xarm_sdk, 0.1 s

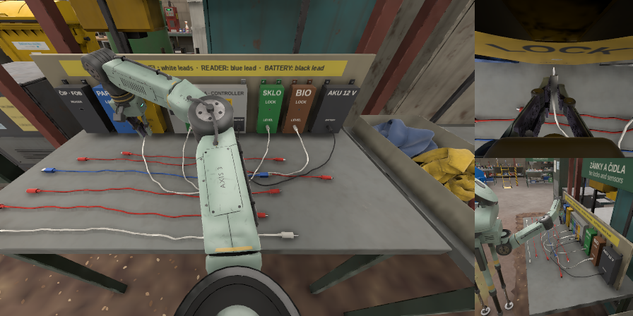R 779 366 66, 21 1 -98, 2 -100 0, 12. Base. Head 0 42. Camera 240 0 407, 74 0 -67, 0 -100 0
arm.set_servo_cartesian([778.8, 365.5, 65.8, -179.9, -11.9, 1.3])
arm.set_gripper_position(82)
base.move(0.0, 0.0, 0.0)
head.move(0.1, 42.0)

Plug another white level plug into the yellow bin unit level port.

arm.set_servo_cartesian([780.3, 365.0, 66.8, -179.9, -12.0, 1.3])
arm.set_gripper_position(0)
base.move(-0.1, 0.0, 0.0)
